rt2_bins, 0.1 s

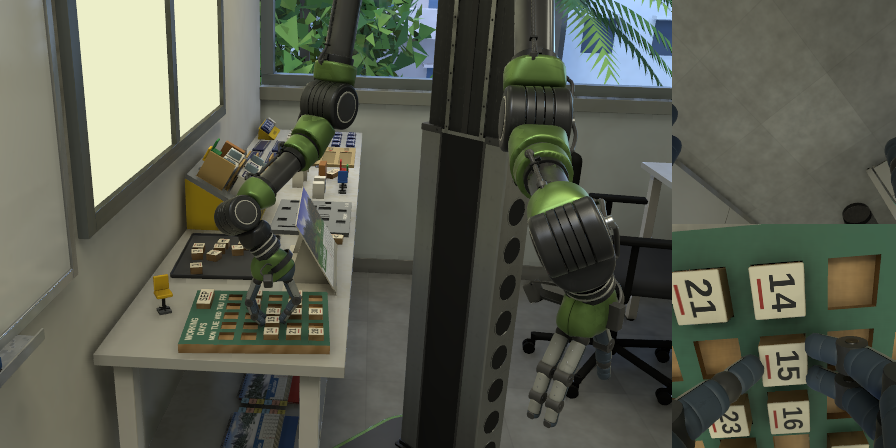R 390 -109 42, 1 0 -100, 77 -63 1, 25, tips 0 -21 145, 12 21 146, -12 21 147. L 442 594 234, 0 0 -100, -100 0 0, 126, tips 0 75 145, 12 -74 147, -12 -74 147. Base. Camera 1198 956 720, -64 -69 -33, -74 67 3

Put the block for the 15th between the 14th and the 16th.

0 128 128 128 128 128 128 233 128 128 128 128 128 128 128 128 128 128 128 128 128 128 128 0 128 128 128 128 128 128 128 128 128 128 128 128
